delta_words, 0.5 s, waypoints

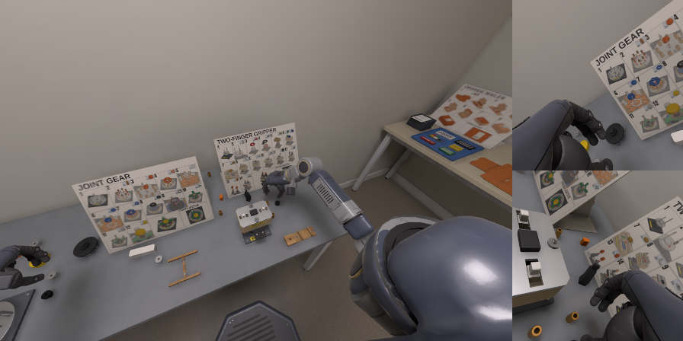R 76 619 457, 0 100 0, -89 0 46, 38, tips 15 20 125, 24 73 126, 7 73 126, -10 40 66, -21 39 59. L -539 473 119, -9 98 15, 50 17 -85, 25, tips 15 -27 125, 24 -67 126, 6 -67 126, -10 -41 66, -22 -39 60. Base. Head -20 46. Camera 726, 0 72 70, 100 0 0

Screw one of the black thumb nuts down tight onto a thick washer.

R right 31 down 54 away 7 cw 13 close 1t500500500i500500500m500499500r500500500l501500499 L right 0 open 1t499500500m500500500r500500500l500500500 B500500500
